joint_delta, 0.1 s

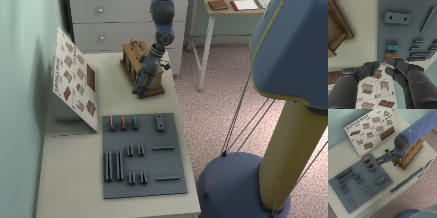R joints 95 20 -111 124 -59 -31 86, 629 94 960, 36 28 -89, -24 95 20, 13, tips 0 -18 176, 15 17 178, -15 18 178. Torso joints 789. Camera 466 1281 2110, 3 -69 -73, -99 -10 6

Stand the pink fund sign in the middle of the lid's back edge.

R470506527459517525585501t500500500i500500501m500500501
